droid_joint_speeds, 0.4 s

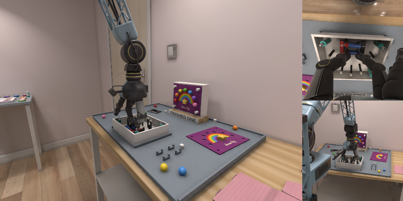R joints 1 49 0 108 1 23 -104, 683 -3 62, 0 1 -100, -21 98 1, 12, tips 0 -18 174, 30 125 157, 0 18 177, -30 124 157. Torso joints 615. Camera 521 -548 280, 39 90 -22, 92 -40 -1

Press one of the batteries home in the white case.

[0.00, -0.05, 0.00, 0.02, 0.00, 0.03, 0.00, 0.94, 0.000, 0.004, -0.001, 0.000, -0.017, 0.014, 0.000, -0.004, -0.004, 0.000, -0.019, 0.016, -0.001]
